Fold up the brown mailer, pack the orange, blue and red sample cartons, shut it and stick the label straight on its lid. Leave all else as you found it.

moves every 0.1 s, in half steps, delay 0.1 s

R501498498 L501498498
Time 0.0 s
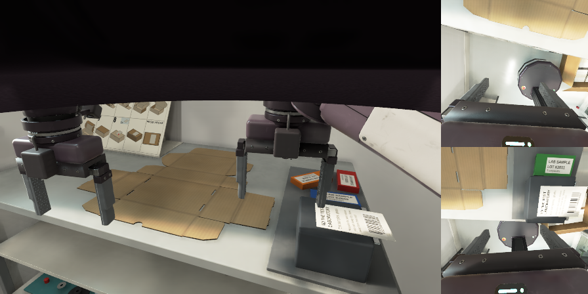C519 R524553334500600500598500478110e562530258 L443559332500600500598500478110e386477289

R501494498 L501494498
R501482498e499482502 L501482498e500484500
R501468498e498464500 L501466498e500468500
R501456498e499456502 L501454496e500458500
R501446498e498458507 L501446496e499454502
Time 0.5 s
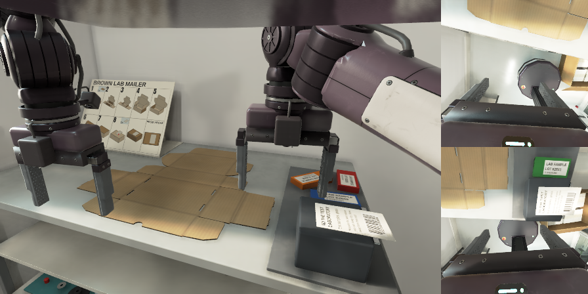C519 R524544334500600500598500478110e562524259 L443551332500600500598500478110e386470289

R501448498e498458507 L500448498e499456502
R501458498e499460502 L500458500e500462500
R501462498e500460500 L501462498e502466500
R501462498e499460502 L501460498e502464500
R501462498e499460502 L501460498e500462500
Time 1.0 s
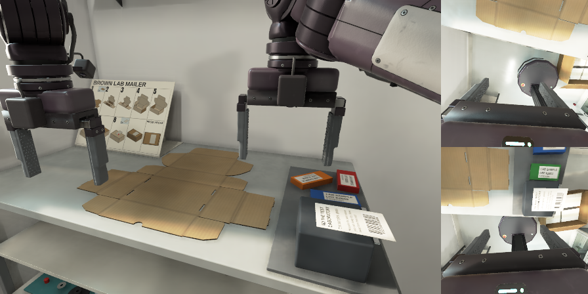C519 R524534334500600500598500478110e562513259 L443540332500600500598500478110e386459290

R501466498e500460500 L501466498e502466500
R501478498e500466498 L501476498e501476498
hold
hold
hold
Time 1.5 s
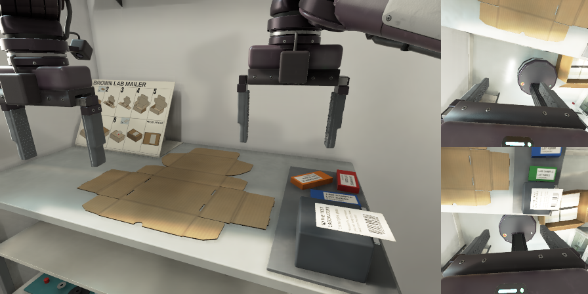C519 R524529334500600500598500478110e562506258 L443535332500600500598500478110e386453289

hold
R501496498
L501498498
L509500502503500497500
L520504516507502494500
